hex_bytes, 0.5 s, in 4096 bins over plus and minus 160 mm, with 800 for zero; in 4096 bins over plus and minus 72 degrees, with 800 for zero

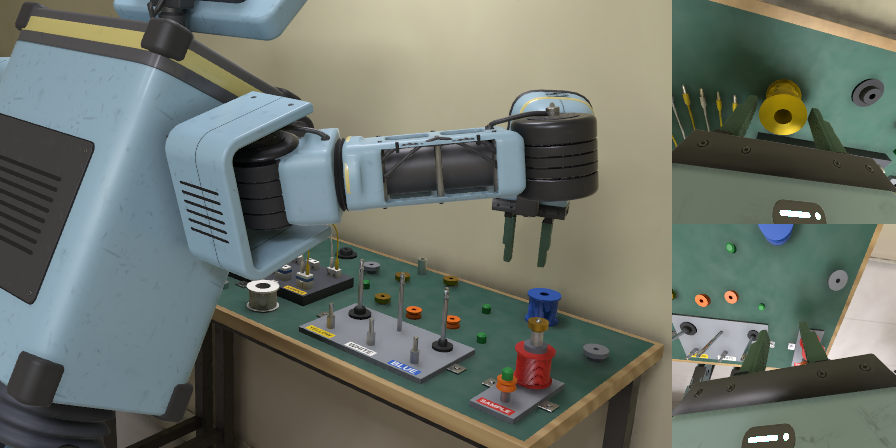R 314 441 1256, 0 100 0, 92 0 -38, 42. L -75 554 1743, -1 100 0, 73 1 -68, 72. Base. Camera 605, 1 30 95, 100 -3 0

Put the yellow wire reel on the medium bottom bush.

8008008008008008009E88077FA8287F57F8801B58800800800
